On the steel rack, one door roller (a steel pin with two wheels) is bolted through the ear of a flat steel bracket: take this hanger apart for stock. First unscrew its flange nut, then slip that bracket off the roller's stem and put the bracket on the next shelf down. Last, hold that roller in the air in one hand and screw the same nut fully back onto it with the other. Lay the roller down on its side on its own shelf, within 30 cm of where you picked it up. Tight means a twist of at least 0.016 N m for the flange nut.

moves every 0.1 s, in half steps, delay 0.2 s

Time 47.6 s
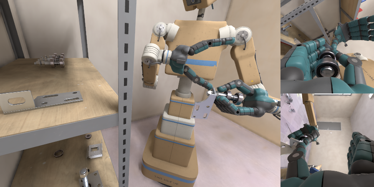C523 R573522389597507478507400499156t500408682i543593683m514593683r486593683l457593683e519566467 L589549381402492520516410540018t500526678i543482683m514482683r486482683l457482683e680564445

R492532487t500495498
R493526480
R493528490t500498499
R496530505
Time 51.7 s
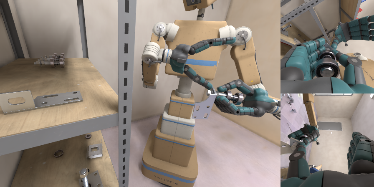C523 R574521389597508478508400499156t500407682i543593683m514593683r486593683l457593683e518566466 L589550381402492520516410540018t500526677i543482683m514482683r486482683l457482683e680564445

R491532486t500495497
R490526480
R493526490t500497499
R496530505t500499500
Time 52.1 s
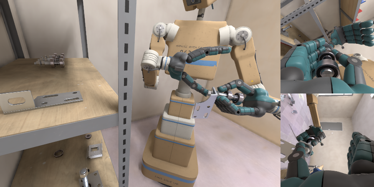C523 R573530389597508479508400497156t500403680i543593683m514593683r486593683l457593683e520568470 L589549380402491520516410540018t500526677i543482683m514482683r486482683l457482683e680564445

R498520509t500501501
Rt500503501
hold
Rt500502501
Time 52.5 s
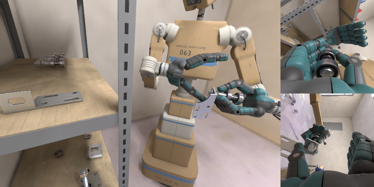C523 R572536388597508479508400498156t500401679i543593683m514593683r486593683l457593683e521569473 L589549381402491520516410540018t500526677i543482683m514482683r486482683l457482683e680564445

hold
hold
R506476532
R513450552
R513422540
